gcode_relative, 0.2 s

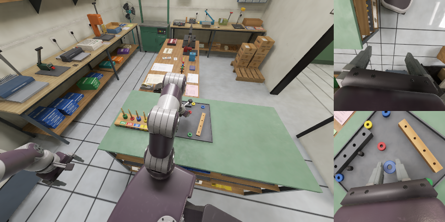R 72 -647 97, -23 -52 -82, -92 40 0, 35. L 434 13 212, 0 0 -100, -11 99 0, 94. Base. Head -65 50. Camera -26 -72 802, 27 -58 -77, -90 -43 0

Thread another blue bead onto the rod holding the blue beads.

T1 G91 G1 X36.2 Y19.2 Z25.0 A0.7 B-0.2 C3.8 S24.7
